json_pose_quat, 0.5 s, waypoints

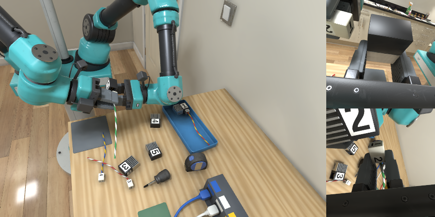R 610 233 233, -1 89 -45, 12 45 88, 17. L 536 226 193, -1 -99 13, -99 2 11, 39. Camera 1074 248 652, -68 21 -70, 25 97 5
{"right": {"position": [0.610, 0.233, 0.233], "rotation": [0.035, -0.047, -0.851, -0.521], "gripper": 0.017}, "left": {"position": [0.536, 0.226, 0.193], "rotation": [0.562, 0.489, -0.442, 0.500], "gripper": 0.039}}

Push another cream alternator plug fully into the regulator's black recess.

{"right": {"position": [0.602, 0.233, 0.229], "rotation": [0.069, -0.022, -0.851, -0.519], "gripper": 0.000}, "left": {"position": [0.536, 0.226, 0.194], "gripper": 0.030}}
